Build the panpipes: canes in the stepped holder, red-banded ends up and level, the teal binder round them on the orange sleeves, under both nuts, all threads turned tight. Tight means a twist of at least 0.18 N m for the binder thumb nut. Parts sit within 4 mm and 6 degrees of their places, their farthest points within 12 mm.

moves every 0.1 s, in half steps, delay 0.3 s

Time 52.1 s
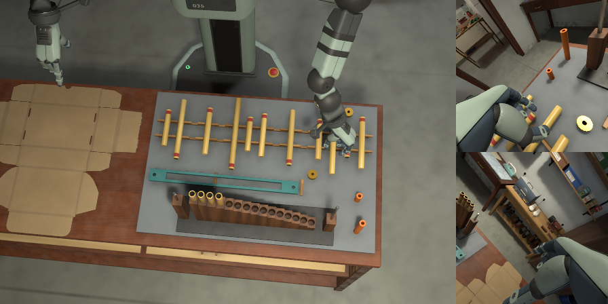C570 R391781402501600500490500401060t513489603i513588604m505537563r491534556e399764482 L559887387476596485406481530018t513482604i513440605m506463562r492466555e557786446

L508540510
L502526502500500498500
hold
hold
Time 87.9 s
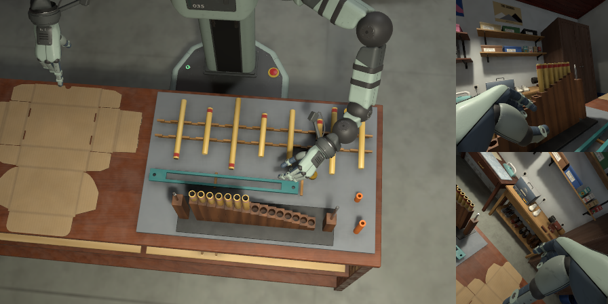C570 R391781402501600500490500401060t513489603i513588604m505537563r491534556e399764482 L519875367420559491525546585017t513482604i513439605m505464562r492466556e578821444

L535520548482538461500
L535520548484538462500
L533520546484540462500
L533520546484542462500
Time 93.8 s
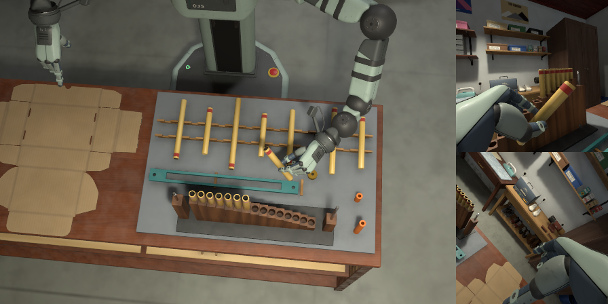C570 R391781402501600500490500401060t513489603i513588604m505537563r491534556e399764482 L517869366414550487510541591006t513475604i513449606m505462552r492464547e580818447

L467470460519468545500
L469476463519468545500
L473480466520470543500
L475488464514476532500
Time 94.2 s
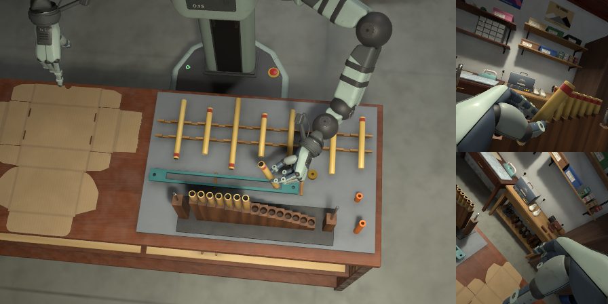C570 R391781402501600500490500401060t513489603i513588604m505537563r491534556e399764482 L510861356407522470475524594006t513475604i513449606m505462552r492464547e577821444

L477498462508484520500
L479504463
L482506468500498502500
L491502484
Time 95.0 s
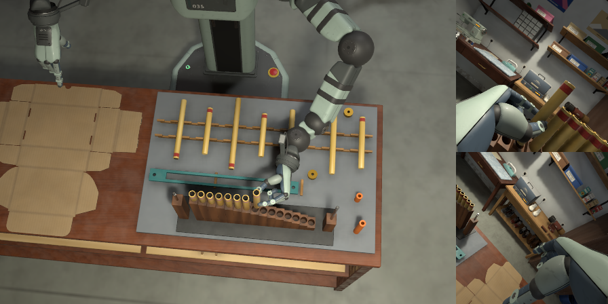C570 R391781402501600500490500401060t513489603i513588604m505537563r491534556e399764482 L502859341412500452452501588006t513475604i513449606m505462552r492464547e566826433

hold
L496500499
L495502495
L495502495502500502500
L495504497
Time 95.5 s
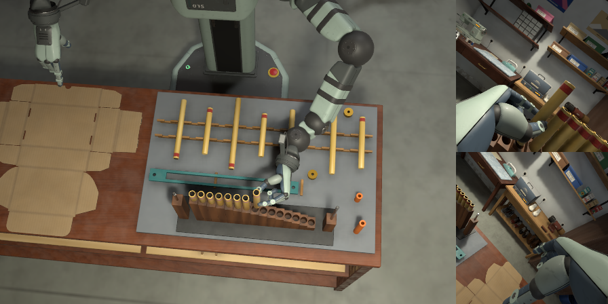C570 R391781402501600500490500401060t513489603i513588604m505537563r491534556e399764482 L502859341412500452452501588006t513475604i513449606m505462552r492464547e566826433

L496506499
L500508502
L499510504
L499512504
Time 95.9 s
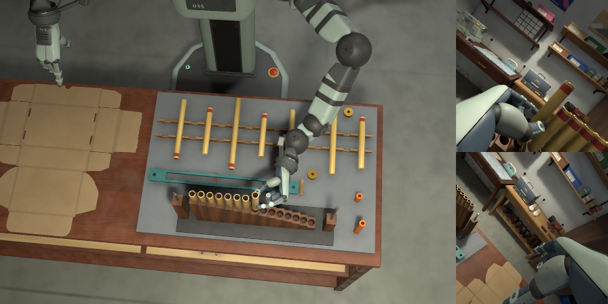C570 R391781402501600500490500401060t513489603i513588604m505537563r491534556e399764482 L500860340412500452452500588006t513475604i513449606m505462552r492464547e564827432

hold
hold
L500498502
hold
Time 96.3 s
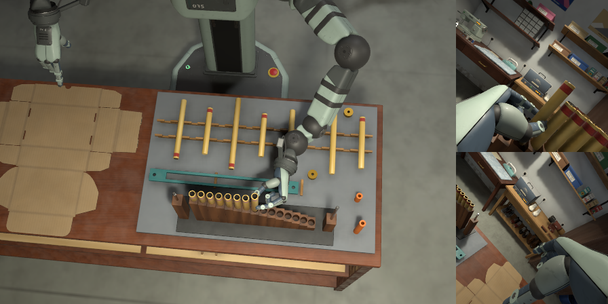C570 R391781402501600500490500401060t513489603i513588604m505537563r491534556e399764482 L500862340412500452452500588006t513475604i513449606m505462552r492464547e563828431

L500500502
L500510502
L500522502
L499524504
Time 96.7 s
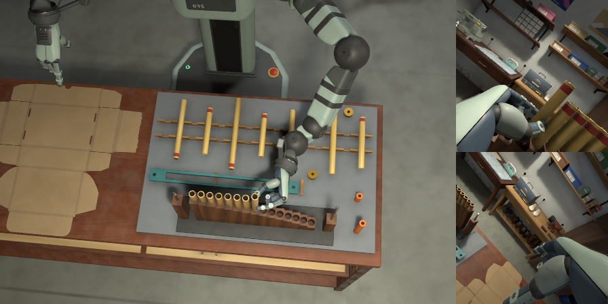C570 R391781402501600500490500401060t513489603i513588604m505537563r491534556e399764482 L500862340413500452452500587006t513475604i513449606m505462552r492464547e563828431

L500520502498500498500t501493499i501507498
L500512502t500498499i500502499
L499502504500500500500t500501500i500499500
hold
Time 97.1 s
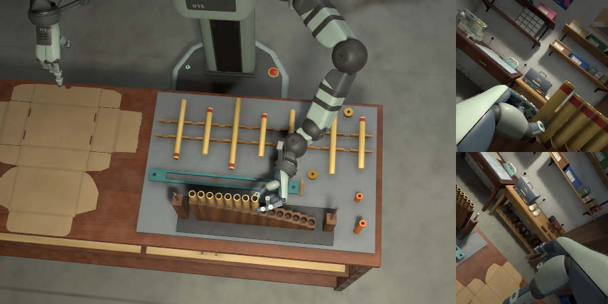C570 R391781402501600500490500401060t513489603i513588604m505537563r491534556e399764482 L500867340412500452452500588006t513475604i513449606m505462552r492464547e562831430

Lt500501500i500499500
Lt500501500
Lt500503500i500497500
Lt500505500i500493500m500501502r500501502
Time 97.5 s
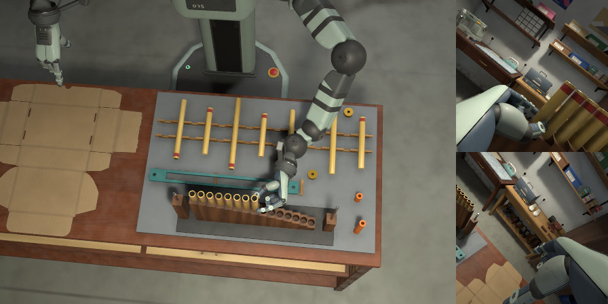C570 R391781402501600500490500401060t513489603i513588604m505537563r491534556e399764482 L500868340412500452452500588009t513476604i513448606m505462552r492464547e562832430

L500498502i500494500m500501503r500501504
Lt500502500m500500506r500502506
L502498502m500499506r500501505
L516496512t500501500i500498499m500500505r500500504
L532494521498502498500m500500504r500500503
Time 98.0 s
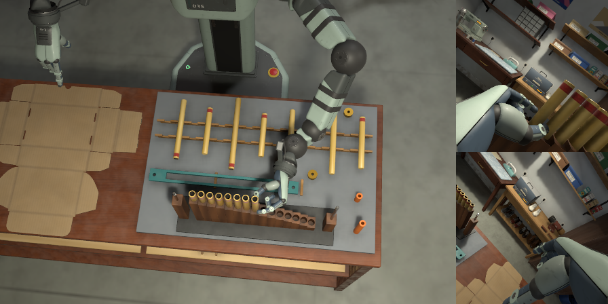C570 R391781402501600500490500401060t513489603i513588604m505537563r491534556e399764482 L500868340412500452452500588015t513481604i513442606m505463554r492465549e562832430

L533496529495508487500
L524498534489516475500m500500502
L513504537485524466500
L503508542482530459500
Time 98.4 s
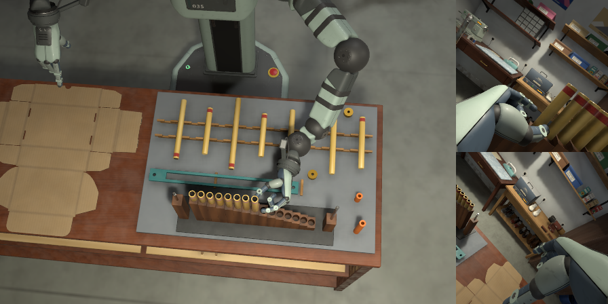C570 R391781402501600500490500401060t513489603i513588604m505537563r491534556e399764482 L504868342412501452452501588017t513482604i513440605m505463560r492466554e565831432

L496510546482532457500
L496512548482532457500
L494514550480534457500
L491514551480536459500e505480507
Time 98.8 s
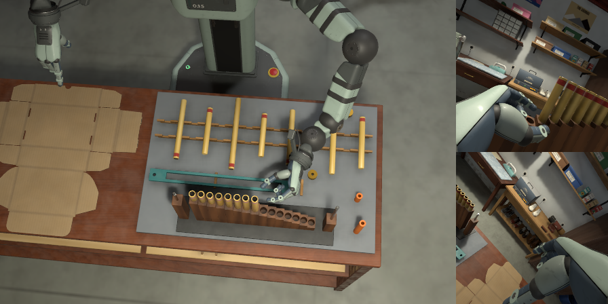C570 R391781402501600500490500401060t513489603i513588604m505537563r491534556e399764482 L507869350408518466470520593018t513482604i513439605m505463562r492466555e569827435

L491516553480536461500e501480504
L493518554480536461500
L491516551480536461500
L491516551482538461500
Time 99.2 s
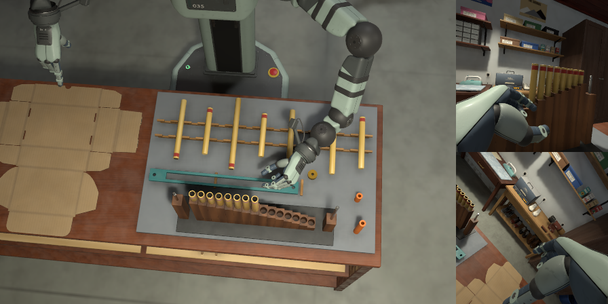C570 R391781402501600500490500401060t513489603i513588604m505537563r491534556e399764482 L506874361412544485503538592018t513482604i513439605m505463562r492466555e571822437

L491516553482538461500
L491518553481538463500
L493518552481540463500
L493518552483542466500
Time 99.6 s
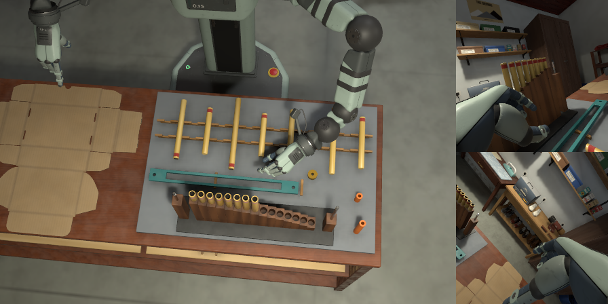C570 R391781402501600500490500401060t513489603i513588604m505537563r491534556e399764482 L505879373426567499540545580018t513482604i513439605m505463562r492466555e569814438

L494516550483542466500
L496516550483542466500
L496516548483542466500
L496518546483542466500
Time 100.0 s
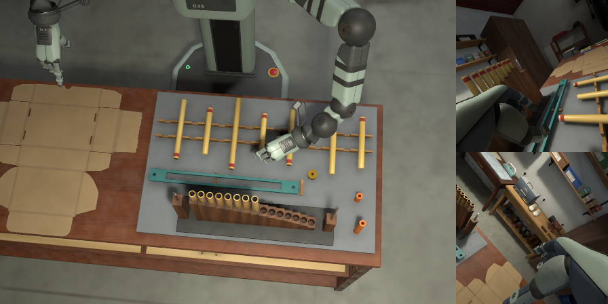C570 R391781402501600500490500401060t513489603i513588604m505537563r491534556e399764482 L504884384448585508573539556018t513482604i513439605m505463562r492466555e562805437

L499518543484544468500
L500518541484544468500
L499522535486542470500
L498528528487536475500
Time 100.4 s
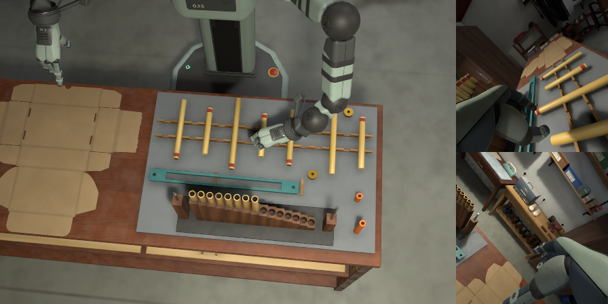C570 R391781402501600500490500401060t513489603i513588604m505537563r491534556e399764482 L504888395475597508594523524018t513482604i513439605m505463562r492466555e550795435

L500534518493520486500
L501534506
L502522500500500500500
hold
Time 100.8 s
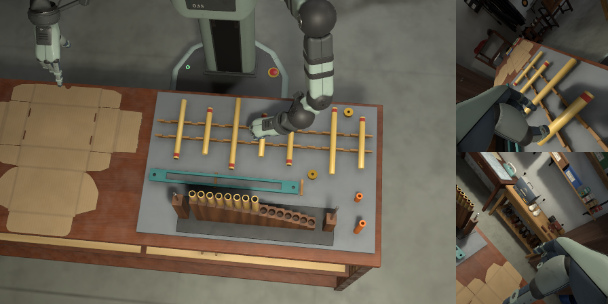C570 R391781402501600500490500401060t513489603i513588604m505537563r491534556e399764482 L505893402498600501600502492018t513482604i513439605m505463562r492466555e536790434

hold
hold
L499514504
L502528502
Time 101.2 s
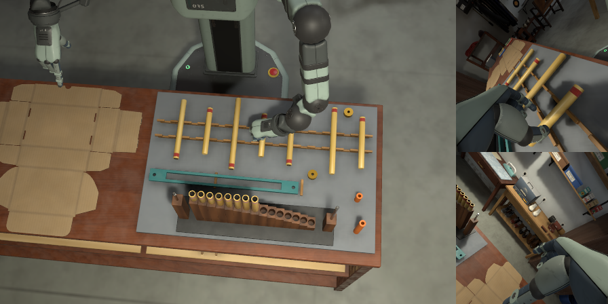C570 R391781402501600500490500401060t513489603i513588604m505537563r491534556e399764482 L505898402500600500599500490018t513482604i513439605m505463562r492466555e534793432

L502532502
L500528502t500499500
L500516502t500495500i500503500
hold
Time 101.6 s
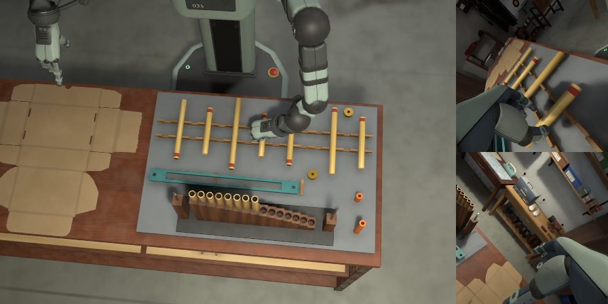C570 R391781402501600500490500401060t513489603i513588604m505537563r491534556e399764482 L505901402500600500599500490018t513482604i513439605m505463562r492466555e534795430

Lt500496500
Lt500496500i500503500
hold
L502498502500502500500t499497500i499503500
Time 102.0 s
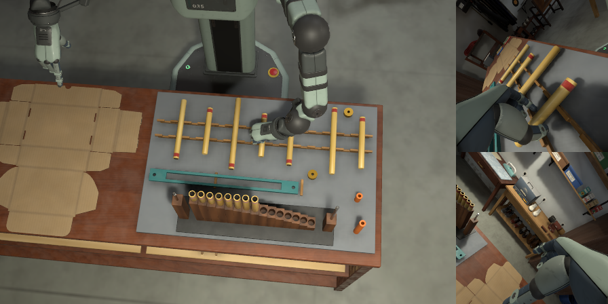C570 R391781402501600500490500401060t513489603i513588604m505537563r491534556e399764482 L505905402500600500599500490014t513479604i513441605m505463562r492466555e534798429

Lt499497500i499503500
Lt500496500
Lt500496500i500503500
Lt500501500i500504500
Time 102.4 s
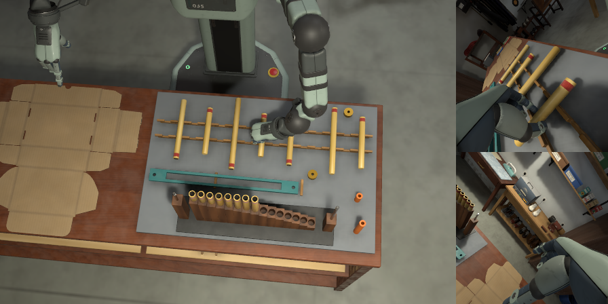C570 R391781402501600500490500401060t513489603i513588604m505537563r491534556e399764482 L505905403500600500599500489009t513475604i513444605m505463562r492466555e534798429

Lt500498499i500501500
Lt501494498i501504499m500500499r500500499
Lt501489497i501507498m500500497r500500497
L500496502
L500480502i501508498m500500497
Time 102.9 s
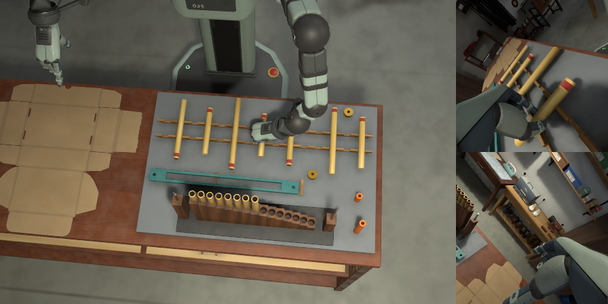C570 R391781402501600500490500401060t513489603i513588604m505537563r491534556e399764482 L505905403500600500599500489007t512474605i513446605m505463562r492466555e534798429

L498462500500496500500m500500497r500500498
L499456494504484509500r500500498
L501460484510472519500m500500497r500500498
L503464474513462525500
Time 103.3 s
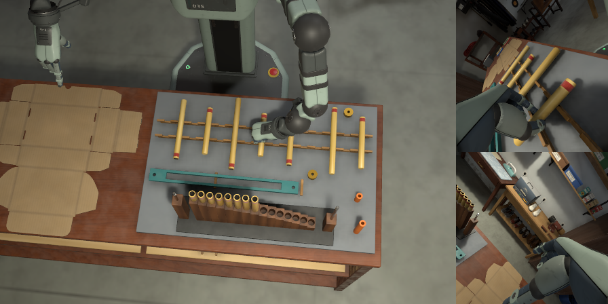C570 R391781402501600500490500401060t513489603i513588604m505537563r491534556e399764482 L505904402500600500599500489004t513472604i513446605m505463559r492466553e534797430

L505466468514456530500m500500498r500500498
L504464464515454534500m500500498
L502464462517454534500
L504464460517454534500m500500498r500499498
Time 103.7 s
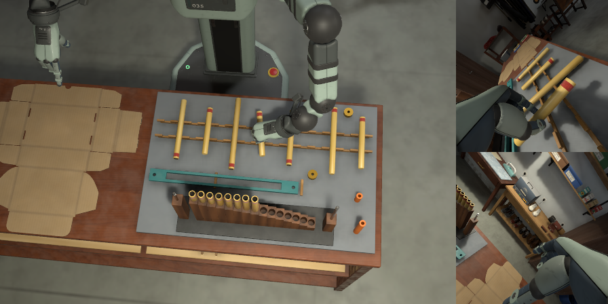C570 R391781402501600500490500401060t513489603i513588604m505537563r491534556e399764482 L505895399488599505599512509004t513472604i513446605m506463556r492466551e543795433

L505464458517456534500
L505464456517456536500
L505466456519458537500
L508464455519458537500m500499499r500499499
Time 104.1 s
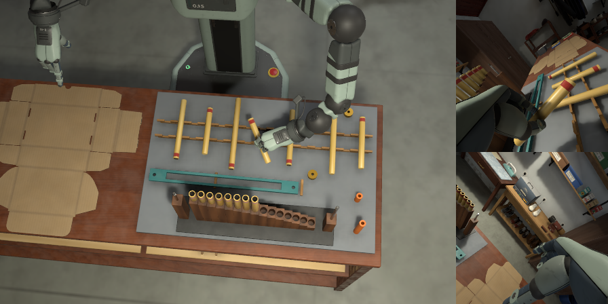C570 R391781402501600500490500401060t513489603i513588604m505537563r491534556e399764482 L505887390460591509584532544004t513472604i513446605m506463554r492466549e558801436

L508464455518458539500
L510464455518460539500
L510466455518462539500
L510466455520462541500
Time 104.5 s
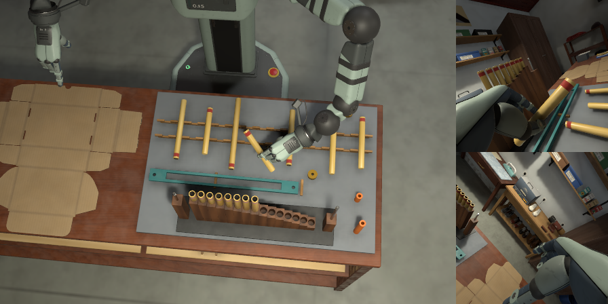C570 R391781402501600500490500401060t513489603i513588604m505537563r491534556e399764482 L505879380435576503554543573004t513472604i513446605m506463553r492465547e567807439

L510466455520462541500
L510466455520464543500
L510468455520464543500
L511472457520466543500
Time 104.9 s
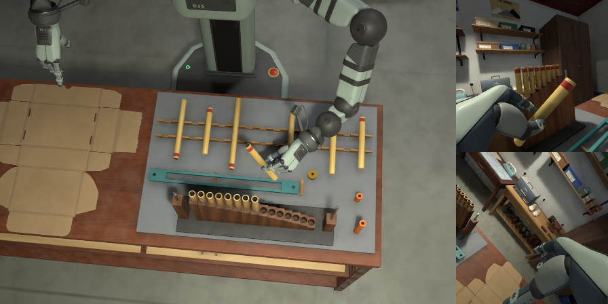C570 R391781402501600500490500401060t513489603i513588604m505537563r491534556e399764482 L507871369416553491516541590005t513472604i513446605m506462552r492464547e572814441

L509474459517466545500
L506476460517466545500
L502480462518470543500
L496488462511478533500
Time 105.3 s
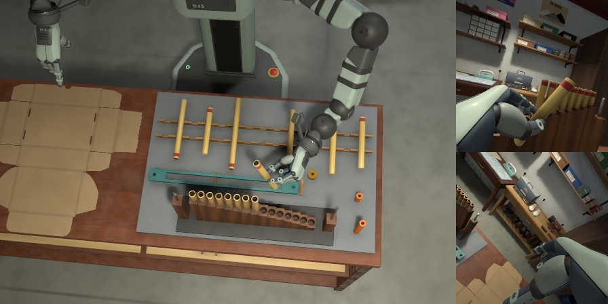C570 R391781402501600500490500401060t513489603i513588604m505537563r491534556e399764482 L509863358408527473480525595005t513472604i513446605m506462552r492464547e574818441

L488498461508486520500
L483504464504492509500
L484506468
L489504483
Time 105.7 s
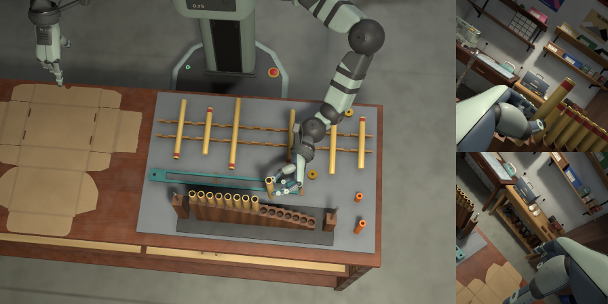C570 R391781402501600500490500401060t513489603i513588604m505537563r491534556e399764482 L510859348411503455455504589005t513472604i513446605m506462552r492464547e571822438

hold
hold
hold
hold
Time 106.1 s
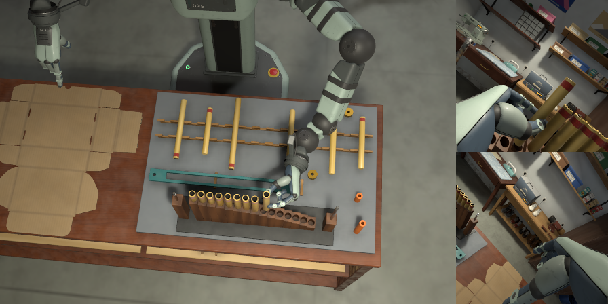C570 R391781402501600500490500401060t513489603i513588604m505537563r491534556e399764482 L507860341413500451451501587005t513472604i513446605m506462552r492464547e566824433

L502500502
hold
hold
hold
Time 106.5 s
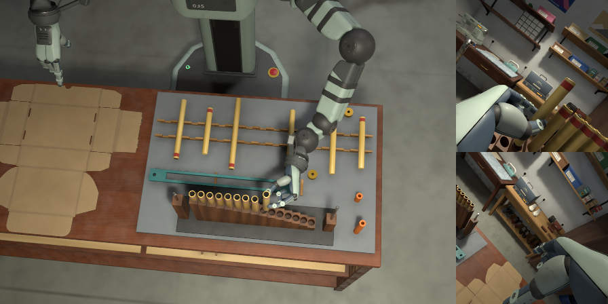C570 R391781402501600500490500401060t513489603i513588604m505537563r491534556e399764482 L507860341413501451451501587005t513472604i513446605m506462552r492464547e566824434

L494500501500500502500
L490502498
L490502498
L492502498
L496504501
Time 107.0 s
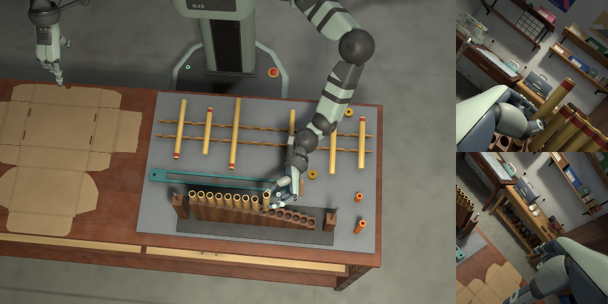C570 R391781402501600500490500401060t513489603i513588604m505537563r491534556e399764482 L507861341413500451451500587005t513472604i513446605m506462552r492464547e566824433

L500506502
L502510502
L500512502
hold
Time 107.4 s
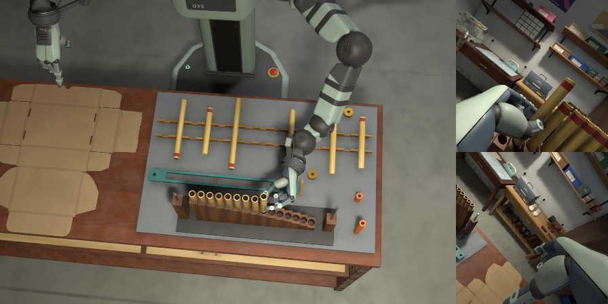C570 R391781402501600500490500401060t513489603i513588604m505537563r491534556e399764482 L506862340413500451451500587005t513472604i513446605m506462552r492464547e564825432

hold
L499498504
hold
L500500502
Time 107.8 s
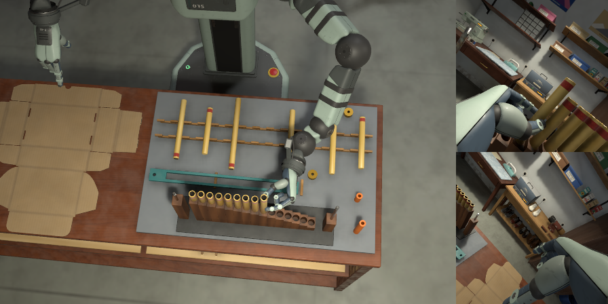C570 R391781402501600500490500401060t513489603i513588604m505537563r491534556e399764482 L506864340413500451451500587005t513472604i513446605m506462552r492464547e564827432

L500510502
L500520502t501492498i501509497
L500524502498500502500
L499522504t501494499i501507498
L499512504500500500500t500498500i500502500
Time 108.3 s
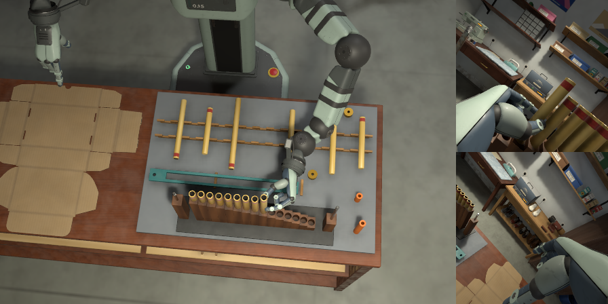C570 R391781402501600500490500401060t513489603i513588604m505537563r491534556e399764482 L506865340413500451451500587005t512472604i513446605m506462552r492464547e564828431

Lt500500499i500499500
Lt500500499i500499500
Lt500501500i500499500
Lt500501500i500499500
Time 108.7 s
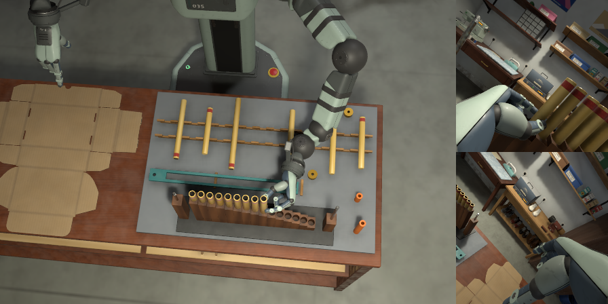C570 R391781402501600500490500401060t513489603i513588604m505537563r491534556e399764482 L506869340413499451451501587006t513473605i513447605m506462552r492464547e562831430

Lt500503500i500497500
Lt500504500i500496500
Lt500505500m500501503r500501502
Li500499500m500502506r500501504
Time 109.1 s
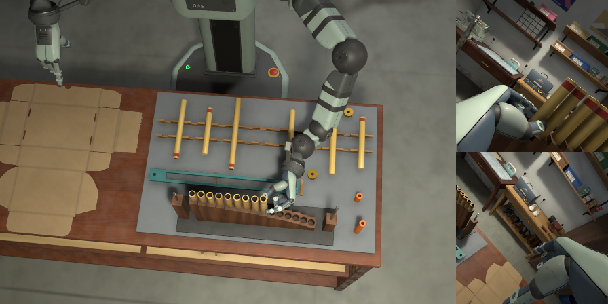C570 R391781402501600500490500401060t513489603i513588604m505537563r491534556e399764482 L506869340413499451451500587008t513474604i513445605m506462552r492464547e562831430

L502498502m500501507r500501504
L516496512t500503500i500498500m500501506r500501505
L530494521498502498500t500503500m500500502r500501505
L528496532494508489500m500500502
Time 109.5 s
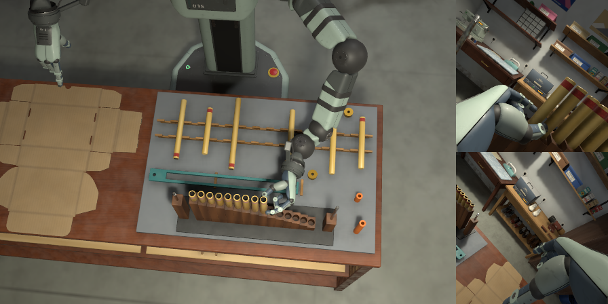C570 R391781402501600500490500401060t513489603i513588604m505537563r491534556e399764482 L506869340413499451451500587014t512479604i513441605m506463555r492465548e562831430

L512500539490518478500m500499502
L492504545487526467500r500500501
L477506550484532460500
L465510552484534458500
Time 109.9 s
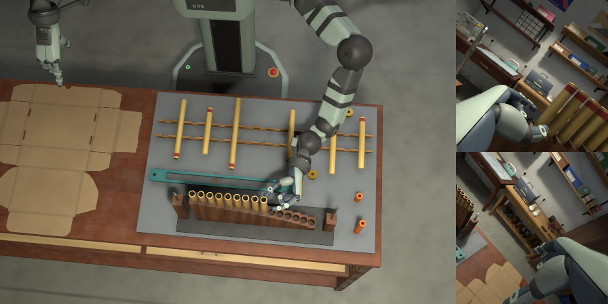C570 R391781402501600500490500401060t513489603i513588604m505537563r491534556e399764482 L510869344411502454454504589017t512481604i513439605m506464560r492466554e566830433

L456512552482536459500
L454512552482538461500e489478496
L450512553482538461500
L448512552482538461500
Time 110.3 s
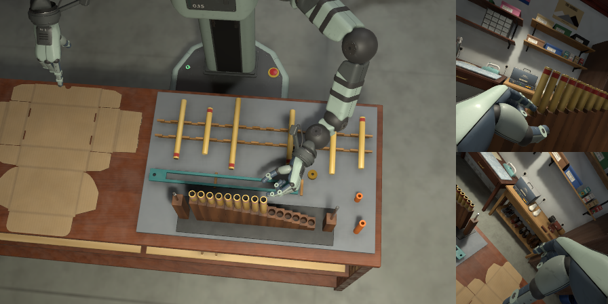C570 R391781402501600500490500401060t513489603i513588604m505537563r491534556e399764482 L506872355407524473478524595018t512482604i513439605m506463562r492466555e568824435

L448514554481538463500
L448516554481540463500
L446516554481540463500
L446514552481540465500
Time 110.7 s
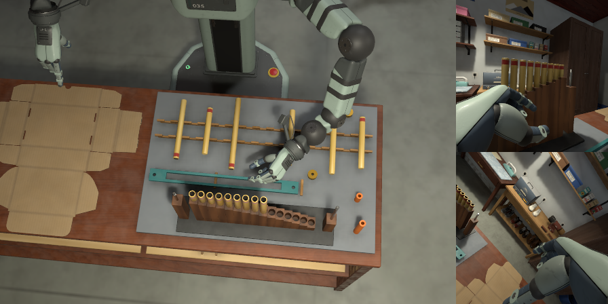C570 R391781402501600500490500401060t513489603i513588604m505537563r491534556e399764482 L496876367413548494515538591018t512482604i513439605m506463562r492466555e564818433

L448514554481540465500
L450516553481542465500
L452516553480542467500
L454516554480542467500
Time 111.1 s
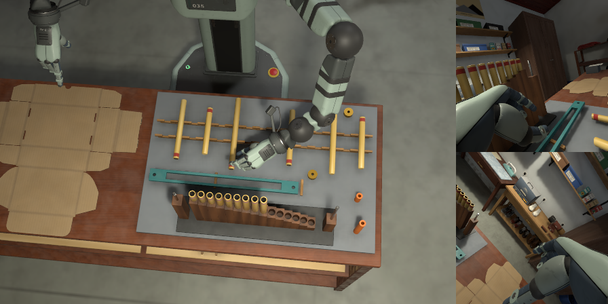C570 R391781402501600500490500401060t513489603i513588604m505537563r491534556e399764482 L485880379430571509552541575018t512482604i513439605m506463562r492466555e554810430

L454516554480542467500
L456516552478542469500
L459516551478542469500
L463518547478542469500
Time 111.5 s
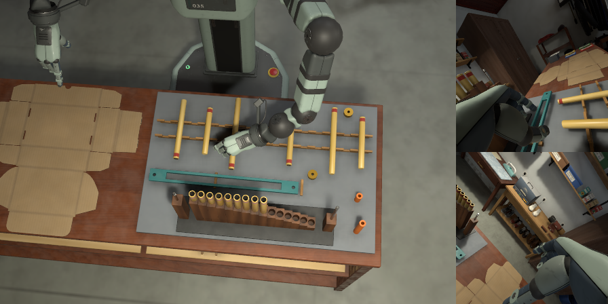C570 R391781402501600500490500401060t513489603i513588604m505537563r491534556e399764482 L475885390454588516581534548018t512482604i513439605m506463562r492466555e540801429

L468518546478540471500
L471522539479538473500
L479530530483532476500
L488534518489520485500
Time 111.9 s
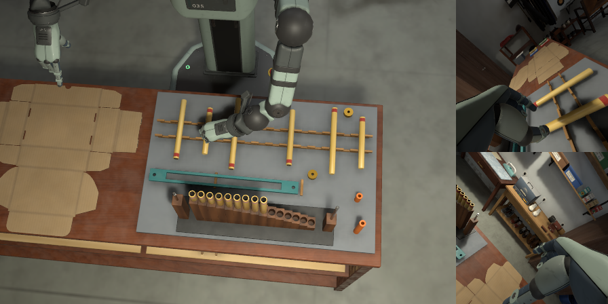C570 R391781402501600500490500401060t513489603i513588604m505537563r491534556e399764482 L467889401482598511598517514018t512482604i513439605m506463562r492466555e522793431

L496534507
L502522502
hold
hold
